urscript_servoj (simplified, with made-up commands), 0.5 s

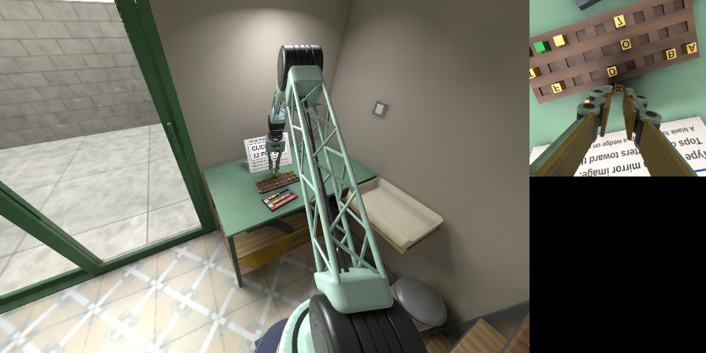R joints 21 57 80 0 43 4, 890 -330 61, 0 0 -100, 43 90 0, 19. Torso joints 144. Base. Camera 56 171 804, 68 -35 -64, -46 -89 0
servoj([0.3674, 0.9899, 1.3987, 0.0024, 0.7569, 0.0757])
rq_move(228)
set_torso([0.144])
set_base([0.000, 0.000, 0.0000])

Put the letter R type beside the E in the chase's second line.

servoj([0.3673, 1.0038, 1.4029, 0.0023, 0.7354, 0.0729])
set_base([0.000, 0.000, 0.0002])
